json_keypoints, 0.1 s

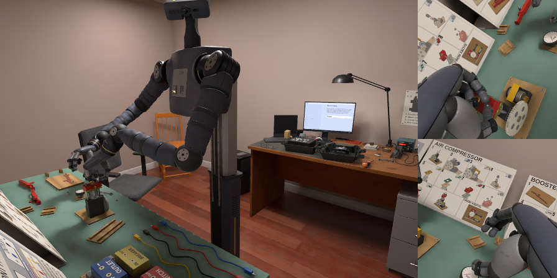R 498 -281 983, 29 51 -81, 83 29 48, 46, tips 15 16 124, 24 77 126, 7 77 126, -10 40 66, -21 39 60. L 471 -61 986, 0 0 -100, -93 37 0, 0, tips 17 -34 106, 19 -56 107, 6 -44 71, -10 -41 63, -21 -39 57. Base. Camera 637 977 1383, -54 -81 -23, -83 56 -2
{"right": {"points": [463.3, -342.1, 1080.3, 470.3, -290.4, 967.3, 525.2, -271.3, 998.7], "thumb": [15.2, 16.1, 124.5], "index": [24.0, 77.2, 125.7], "middle": [6.6, 77.1, 125.5], "ring": [-9.7, 39.8, 66.1], "little": [-21.2, 38.8, 59.6]}, "left": {"points": [470.5, -61.3, 1106.4, 461.3, -57.0, 986.4, 480.2, -64.6, 986.4], "thumb": [17.2, -34.5, 106.0], "index": [18.7, -55.9, 107.2], "middle": [6.3, -43.8, 71.3], "ring": [-10.2, -40.5, 63.3], "little": [-20.9, -39.4, 57.4]}, "base": [0.0, 0.0, 0.000]}

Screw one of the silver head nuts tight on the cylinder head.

{"right": {"points": [464.4, -341.5, 1079.9, 471.2, -289.9, 966.8, 526.3, -270.7, 998.2], "thumb": [15.1, 16.2, 124.5], "index": [24.0, 77.0, 125.7], "middle": [6.6, 77.9, 125.4], "ring": [-9.8, 39.8, 66.1], "little": [-21.0, 38.8, 59.6]}, "left": {"points": [471.5, -62.3, 1105.3, 465.0, -54.3, 985.3, 478.8, -69.6, 985.3], "thumb": [18.2, -39.5, 104.0], "index": [19.7, -51.7, 105.0], "middle": [6.3, -43.8, 68.3], "ring": [-9.7, -40.6, 61.2], "little": [-20.3, -38.8, 56.1]}}
